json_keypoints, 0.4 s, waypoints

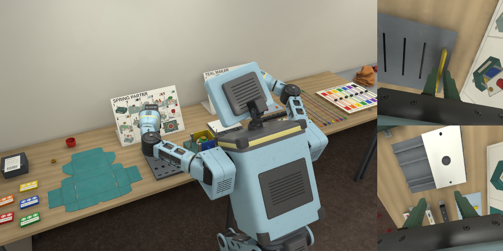R 615 -224 980, -1 0 -100, 100 -2 -1, 60. L 647 335 862, -1 1 -100, 100 -1 -1, 15. Base. Camera -766 738 2002, 74 -33 -58, -42 -91 -1
{"right": {"points": [615.3, -224.2, 1099.6, 574.6, -223.5, 979.8, 654.5, -225.1, 979.3]}, "left": {"points": [647.7, 333.9, 982.1, 664.2, 334.7, 862.0, 629.4, 335.0, 862.3]}, "base": [0.0, 0.0, 0.000]}

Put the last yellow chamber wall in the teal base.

{"right": {"points": [615.2, -224.3, 1099.8, 574.4, -223.7, 980.1, 654.4, -225.2, 979.6]}, "left": {"points": [647.7, 333.4, 980.6, 656.9, 334.3, 860.5, 636.9, 334.4, 860.7]}}
